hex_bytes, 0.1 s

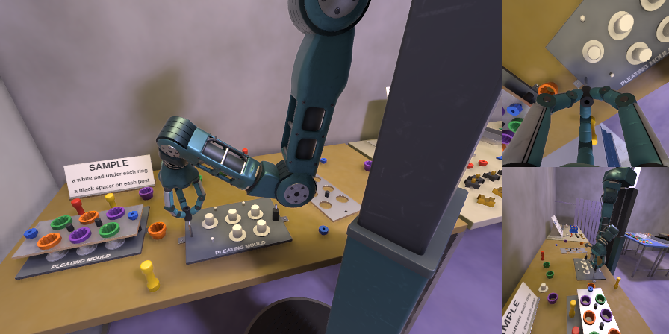R -187 403 497, 0 100 0, 52 0 -85, 14, tips 0 -13 152, 15 9 153, -14 8 152. Base. Camera 511, -2 49 87, 100 3 0

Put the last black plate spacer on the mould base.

7FE7FA80D800800800FFF80D7FD801800800800800800800800800800
